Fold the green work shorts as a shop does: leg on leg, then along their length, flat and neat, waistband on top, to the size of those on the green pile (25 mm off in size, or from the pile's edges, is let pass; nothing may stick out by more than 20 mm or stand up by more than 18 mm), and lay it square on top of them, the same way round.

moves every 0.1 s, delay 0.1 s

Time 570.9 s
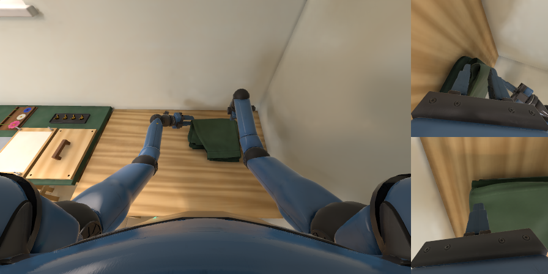C557 R542677399498598521508521403000e549628307 L477684402577549541543413523038e440633301 E500557

L503499500500500500497
L505499501
L506500501500499500500
L507500500
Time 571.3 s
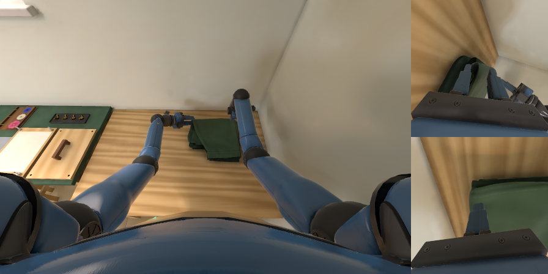C557 R542677399498598521508521403000e549627307 L479684402577549541543413523035e441633301 E500557

L507500500500499500497
L506500500
L504500500
L502500500
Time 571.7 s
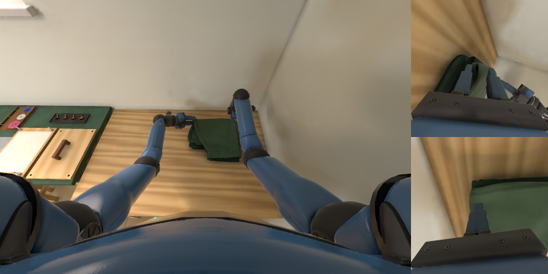C557 R542677399498598521508521403000e549628308 L481684402576549542543413524032e442633301 E500557

hold
hold
L499499499
L497499498500500500503
L495500498
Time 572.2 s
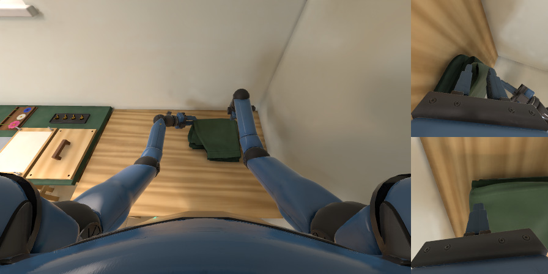C557 R542677399498598521508521403000e549628307 L481684402576549542543413524032e442634300 E500557

L495500498
L495500497
L494499497
L495499498
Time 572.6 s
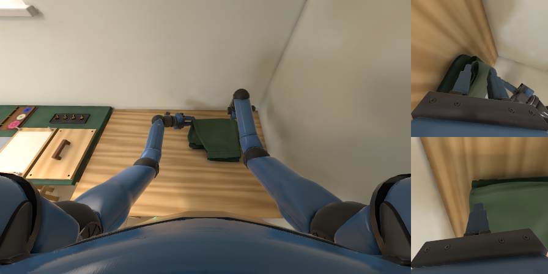C557 R542677399498598521508521403000e549628307 L479684401576549542543413524035e441634300 E500557

L496499499
hold
hold
hold
L500499500502498497500
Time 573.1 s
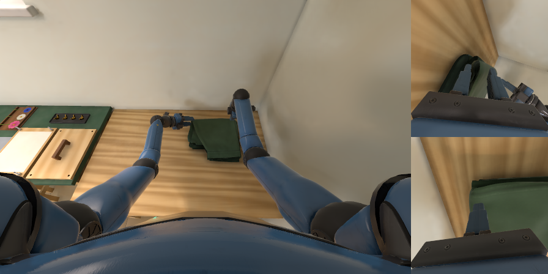C557 R542677399498598521508521403000e549628307 L477684401576549542543413524035e440635299 E500557

L500499500503497495500
L499501499504497494500
L499501499504497494500
L499501499504497494500
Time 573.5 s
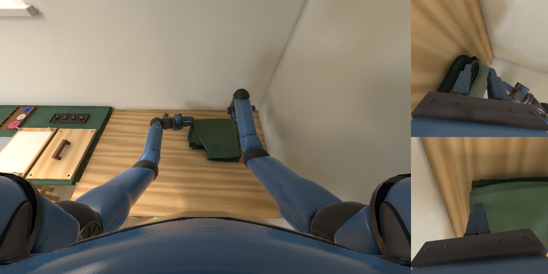C557 R542677399498598521508521403000e549628308 L477684401578541547535409521035e440636297 E500557

L499500500504497494500
L498500500503497494500
L498500500503497495500
L499500499504496495500
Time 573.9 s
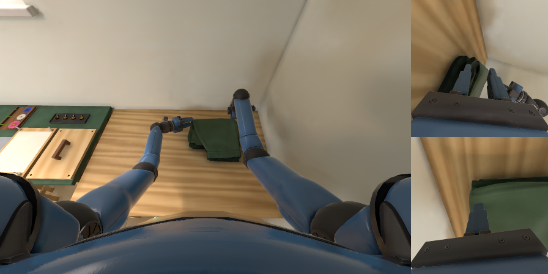C557 R542677399498598521508521403000e549628307 L477685401579532553526405518035e439637295 E500557

L500499500504497494500
L501499500502498496500
L501499501
L503500500
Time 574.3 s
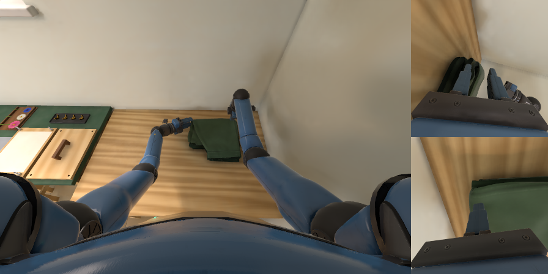C557 R542677399498598521508521403000e549628308 L477684401578524557520403515035e440637295 E500557

L505499501500500500497
L505499501
L505499501
L506499501
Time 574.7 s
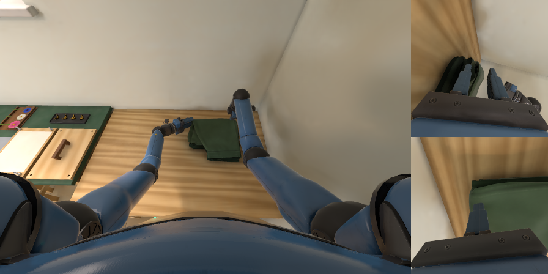C557 R542677399498598521508521403000e549628307 L478684401578524557520403515032e440637295 E500557

L506500501
L504500501
L503499501
L502499500
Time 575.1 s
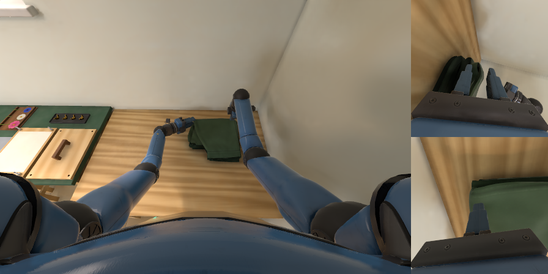C557 R542677399498598521508521403000e549628307 L480684402578524557520403515032e441637295 E500557

hold
hold
L497500499
L495500498
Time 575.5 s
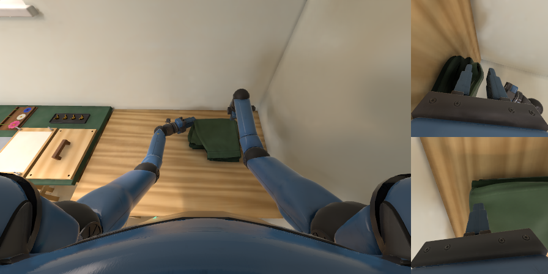C557 R542677399498598521508521403000e549628307 L481684402578524557520403515032e441637295 E500557

L493501498
L492501497
L492501497
L492501497
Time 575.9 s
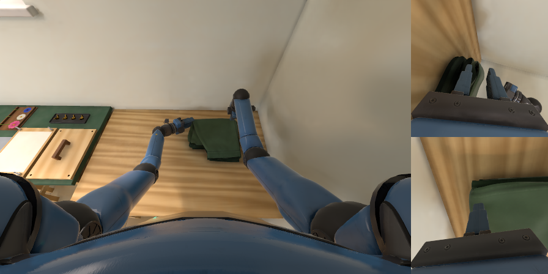C557 R542677399498598521508521403000e549628307 L478685401578524557520403515032e440637295 E500557

L492502498500501501500
L493504498
L494505498500502500500
L494506497
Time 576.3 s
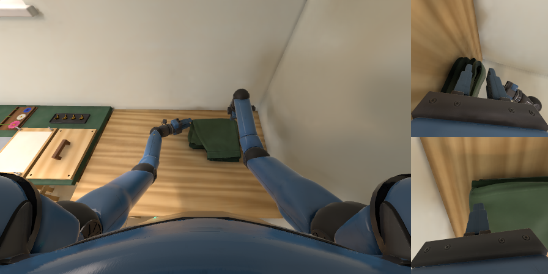C557 R542677399498598521508521403000e549628308 L475686400579525556521403514032e439637295 E500557

L493505498500501501500
L493504497499502501500
L492502496499503501500
L490501494500504501500
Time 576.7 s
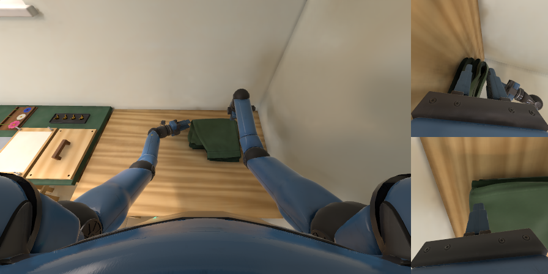C557 R542677399498598521508521403000e549628307 L471688399580526554522403515032e436635298 E500557

L489500492500505501500
L490499491499505501500
R501501500 L492499489499505500500
R502504501 L494500488500505500500
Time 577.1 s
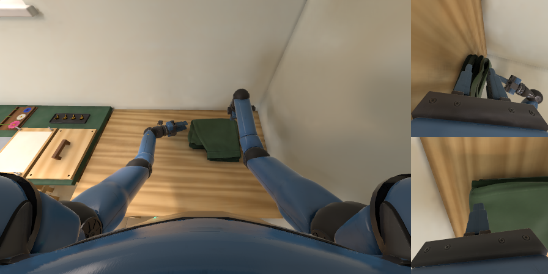C557 R542677399498598521508521403000e549628307 L467688396583528548524404514032e434634298 E500557

R503507502 L497500487500506501500
R504510502 L499499485499507501500
R504512503 L500499483499507501500
R504513502 L501499482500507501500
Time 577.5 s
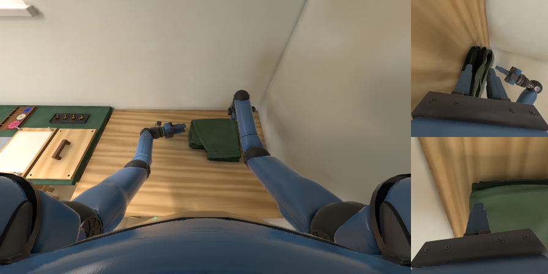C557 R543681400498598521508521403000e549627308 L466688390587529541526404512032e432635297 E500557

R503511502 L501499480500508500500
R502509501 L501499480500508500500
R500508501 L501499480500508501500
R500507500 L501499480500508501500
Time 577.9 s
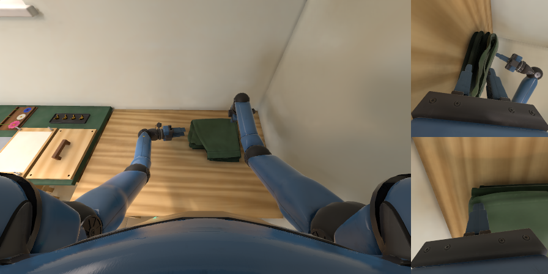C557 R544686401498598520508521402000e550626309 L466688380591530529528405509032e432638293 E500557

R500505500 L501499482499508500500
R500505500 L500499484499508500500
R500505500 L500499486500507501500
R500504500 L501500489500507501500
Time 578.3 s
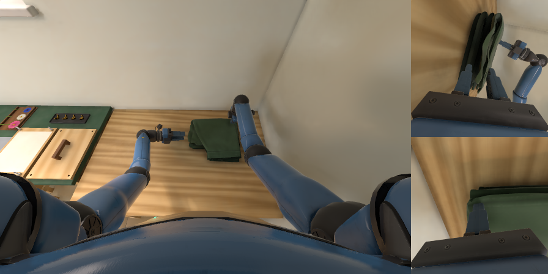C557 R544688401498598521508521403000e550626309 L466688373593530519530405506032e432638292 E500557

L501500493
hold
hold
L500500501
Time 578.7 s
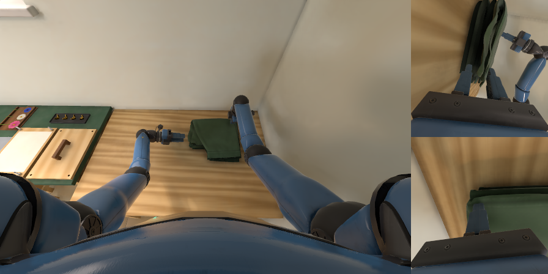C557 R544689401498598521508521403000e550626310 L466688370594531514531405505032e432638292 E500557

L501500501500501500500
L503500501
L506500500
L508501500500501500500
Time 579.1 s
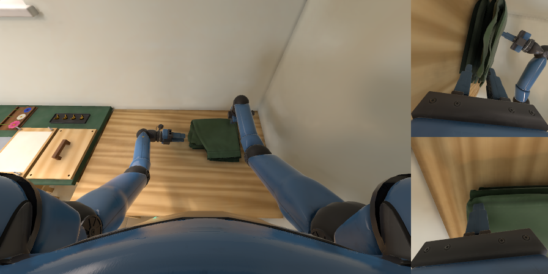C557 R544689401498598521508521403000e550626310 L467688370594531513531405504032e432638293 E500557

L509500500
L510500501500501500500
L511501500500501500497
L510500500
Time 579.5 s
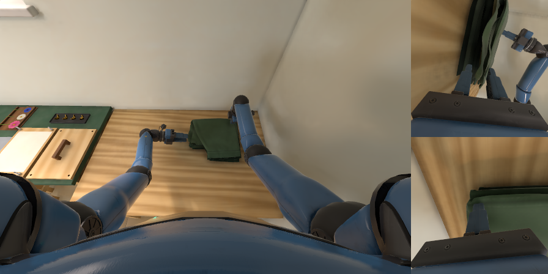C557 R544689401498598521508521403000e550626310 L472688370594531511531405504032e434638293 E500557

L509500500500501500500
L507500500500501500497
L504500500
L502500500
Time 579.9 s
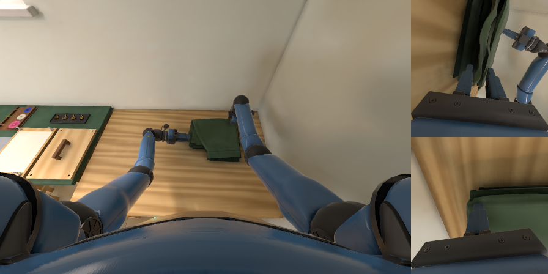C557 R544689401498598521508521403000e550626310 L475688370594531510531405503029e435638293 E500557

hold
hold
L500500501500500500495
hold
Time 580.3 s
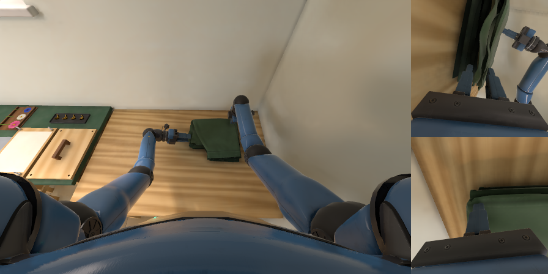C557 R544689401498598521508521403000e550626310 L475688370594531510531405503024e435638293 E500557

L500499500500500500495
L499499500
L499498500500500500495
L499498500
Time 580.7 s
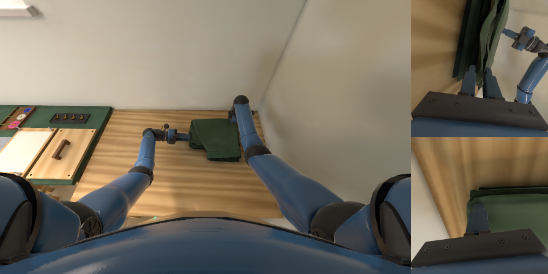C557 R544689401498598521508521403000e550626310 L475688370594531510531405503014e435638293 E500557

hold
hold
L500500500500500500494
hold
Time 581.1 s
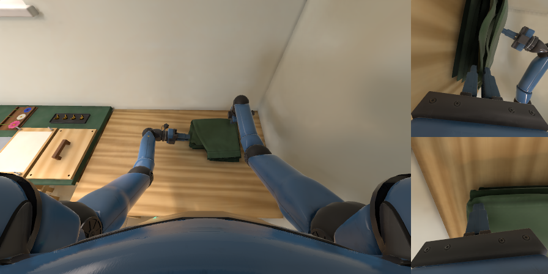C557 R544689401498598521508521403000e550626310 L475688370594531510531405503007e435639292 E500557

L500501500
hold
hold
L500500500500500500495
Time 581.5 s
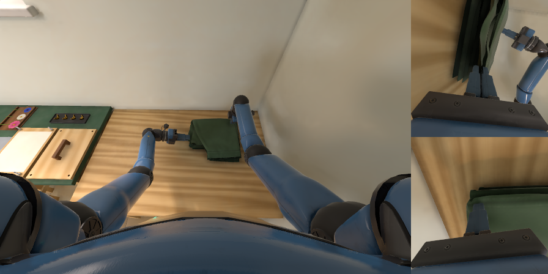C557 R544689401498598521508521403000e550626310 L475688370594531510531405503007e435638292 E500557

hold
hold
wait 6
L500499499
L500498498500499500500
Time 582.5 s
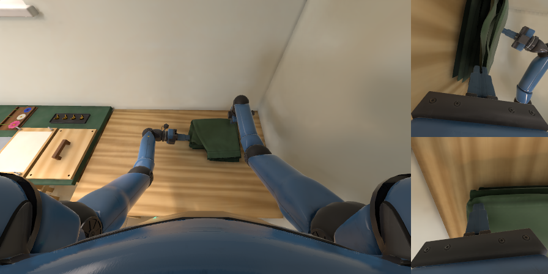C557 R544689401498598521508521403000e550626310 L475688370594531510531405503003e435638292 E500557

L500498497500498500500
L501499497
L501500497500499500500
L502500496
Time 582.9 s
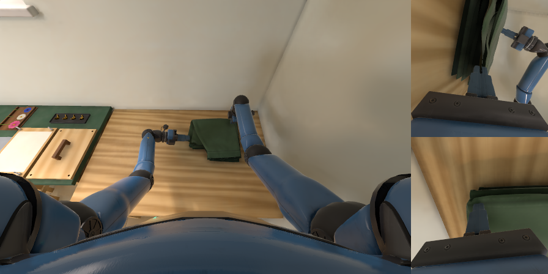C557 R544689401498598521508521403000e550626310 L475687369594531512531405504003e436640289 E500557

L502500496500498500500
L502500496
L503500495499499500500
L503499496499499500500
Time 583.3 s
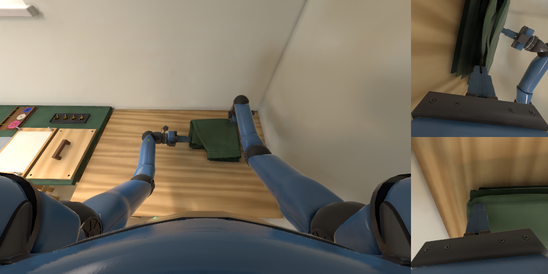C557 R544689401498598521508521403000e550626310 L476687367594531514531405505003e437643285 E500557

L502500496500499500500
L501500497500499500500
L501500498500499500500
L501500499500499500500
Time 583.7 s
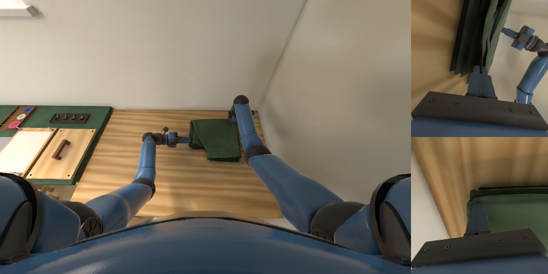C557 R544689401498598521508521403000e550626310 L477687366594531516531405505003e438644282 E500557

hold
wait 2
L500499500500500500510
L500499500500500500509
L500499500
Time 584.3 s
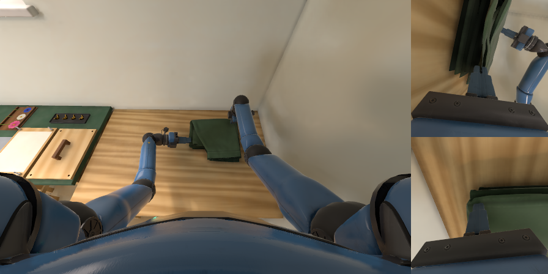C557 R544689401498598521508521403000e550626310 L477687365594531517531405505008e438644281 E500557

L501498500
hold
L500500500
L499500499500499500500
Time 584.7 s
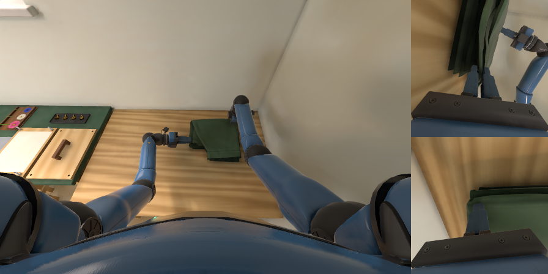C557 R544689401498598521508521403000e550626310 L477687365594531516531405505012e438645281 E500557

L499500497
L499500494500499500500
L499500491500498500500
L498500490500498500500
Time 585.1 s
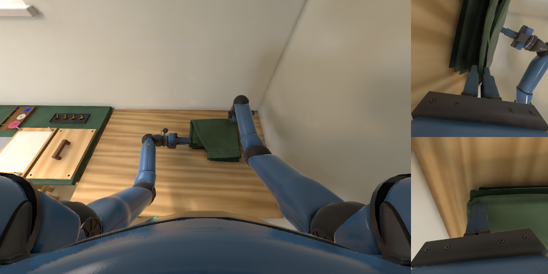C557 R544689401498598521508521403000e550626309 L476687363593531519531405506012e439646277 E500557

L498499489500498500503
L498499489
L499500490500498500506
L499499492500495500500
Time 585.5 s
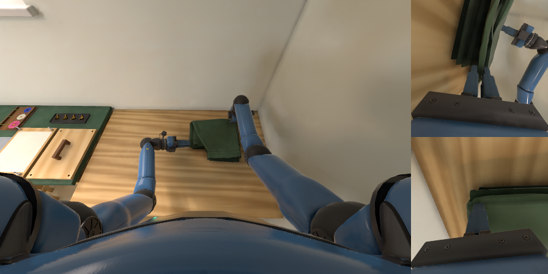C557 R544689401498598521508521403000e550626310 L476686358592532522531405507012e440648270 E500557

L499499493499492500511
L499498494500491500500
L500498494500491501515
L500498494499490501500
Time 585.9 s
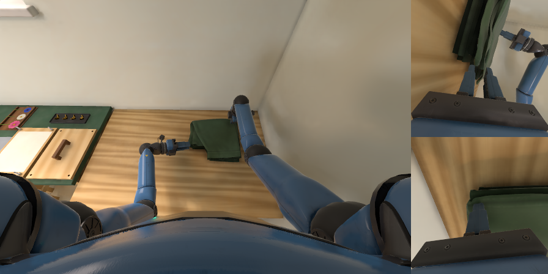C557 R544689401498598521508521403000e550626310 L475686355589533533531405511027e442651260 E500557

L500498494500490501505
L500498494500491500500
L500498495500491500504
L500498497500490501500
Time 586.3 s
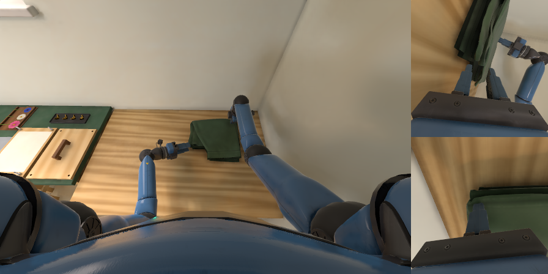C557 R544689401498598521508521403000e550626310 L475685353583534544530406516036e444652252 E500557

L500498498500491501500
L500499499500495500500
hold
hold
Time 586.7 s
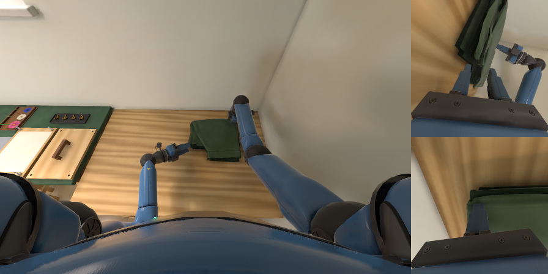C557 R544689402498598521508521403000e550626310 L475684352578534552529406519036e446652245 E500557

hold
hold
L501500501500495500500
L503500501500491500497
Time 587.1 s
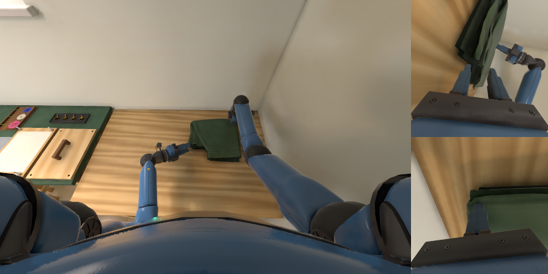C557 R544689401498598521508521403000e550626310 L475684352576534555528406520036e446652243 E500557

L504501501500490500500
L505500501500490500500
L505500501500490500500
L505501501500490500500
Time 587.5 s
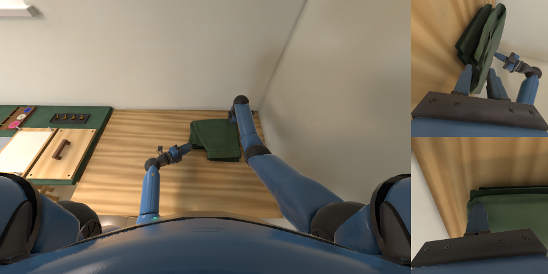C557 R544689401498598521508521403000e550626310 L477684353569534564525406523033e447652238 E500557

L505501501500490500500
L506501501500491500500
L506500501500491500500
L505500501500490500497
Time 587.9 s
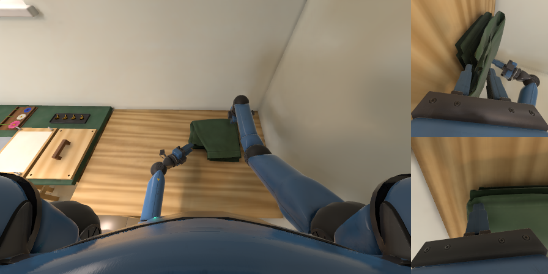C557 R544689401498598521508521403000e550626310 L479685353559535573521406527033e446651232 E500557

L504501501500490500500
L504501501500491500500
L504499502500493500500
L504499504
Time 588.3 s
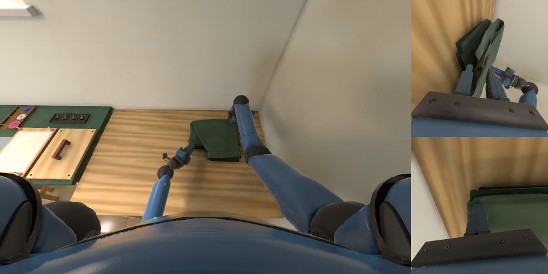C557 R544689401498598521508521403000e550626310 L481685354547535581517406530030e444650228 E500557

L504500507500498500500
L504500509
L504500510500499500500
L503500509500498500500
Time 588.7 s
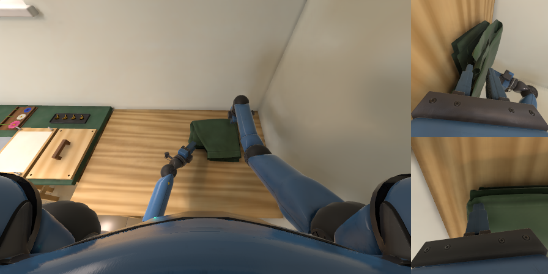C557 R544689401498598521508521403000e550626310 L483685357545534582516406530030e443651231 E500557

L503500508
L502500507500499500500
L501500504500499500500
hold
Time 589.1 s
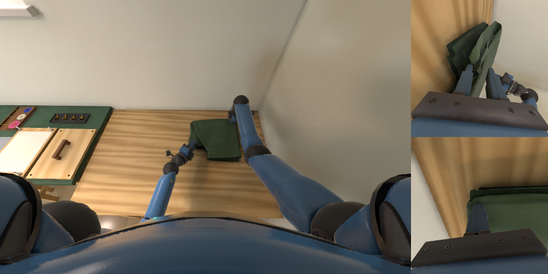C557 R544689401498598521508521403000e550626310 L484685360543534583516406531030e443651234 E500557

hold
hold
L500501500500500500494
L499502499500500500488
L499503498
